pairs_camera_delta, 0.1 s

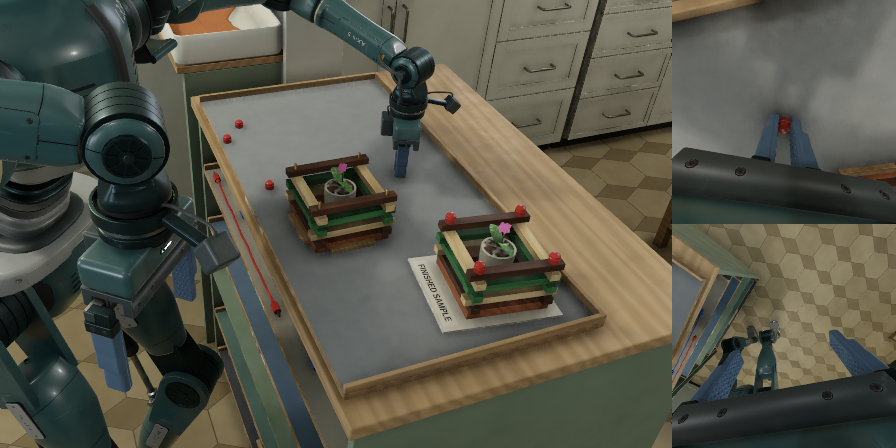R -168 97 665, -5 79 61, -31 57 -76, 110. L 124 -108 1387, -5 79 61, -3 61 -79, 16. Base. Camera 781, 5 -79 -61

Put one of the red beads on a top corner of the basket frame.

L: position x=+0 y=-7 z=-5 grip=-15 | base forward=+0 left=+0 turn_left=+0.0
